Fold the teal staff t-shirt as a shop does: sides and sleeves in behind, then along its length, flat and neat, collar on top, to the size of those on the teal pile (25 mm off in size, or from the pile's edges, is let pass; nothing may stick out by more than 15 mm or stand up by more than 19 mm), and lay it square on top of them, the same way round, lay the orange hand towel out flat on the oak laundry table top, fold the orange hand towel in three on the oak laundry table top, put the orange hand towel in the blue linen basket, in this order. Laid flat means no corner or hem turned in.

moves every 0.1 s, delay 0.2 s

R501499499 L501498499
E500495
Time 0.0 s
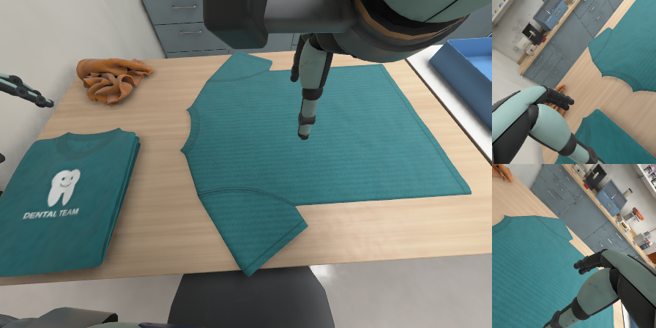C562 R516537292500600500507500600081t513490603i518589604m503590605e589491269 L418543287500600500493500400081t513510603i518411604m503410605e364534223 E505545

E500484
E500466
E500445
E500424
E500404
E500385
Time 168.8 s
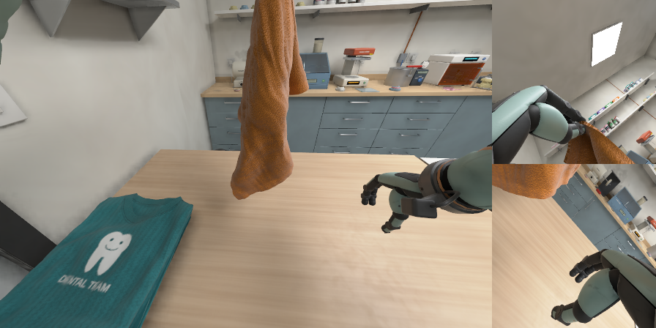C531 R558566301499600500505500600049t512509604i518570605m503570605e621520238 L505455337552534578481594471000t512465604i518456606m503453604e422509280 E504513

hold
hold
hold
hold
hold
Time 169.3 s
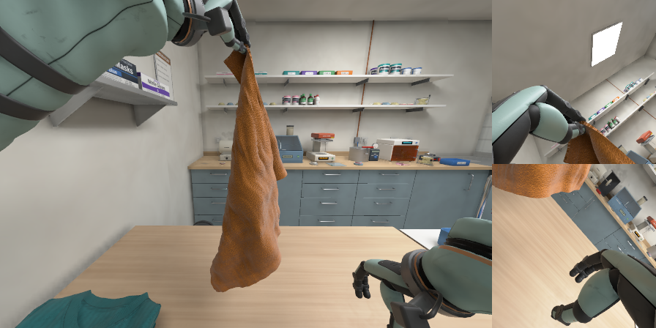C512 R553574304499600500499500600049t512509604i518570605m503570605e620528245 L497463336547534582483594470000t512465604i518456606m503453604e418516274 E500495

hold
hold
hold
hold
hold
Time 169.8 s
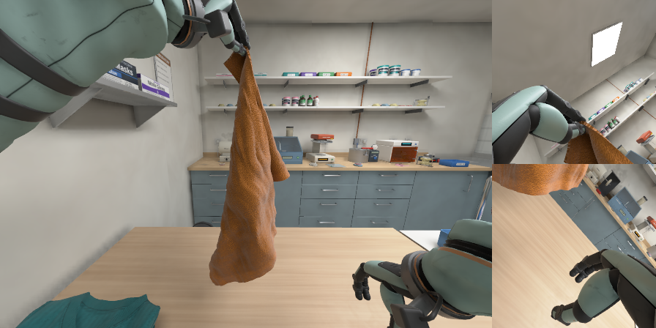C512 R553574304500600500498500600049t512509604i518570605m503570605e620528246 L497463336547534582483594470000t512465604i518456606m503453604e418516274 E500494

hold
hold
hold
hold
hold
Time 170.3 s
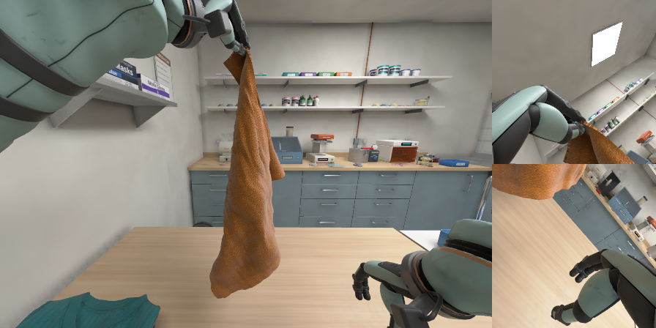C512 R553574304499600500498500600049t512509604i518570605m503570605e620528246 L497463336547534582483594470000t512465604i518456606m503453604e418516274 E500494

hold
hold
hold
hold
hold
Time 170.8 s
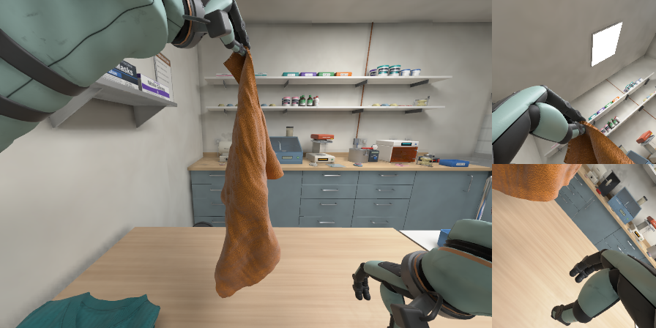C512 R553574304499600500498500600049t512509604i518570605m503570605e620528246 L497463336547534582483594470000t512465604i518456606m503453604e418516274 E500494

hold
hold
hold
hold
hold
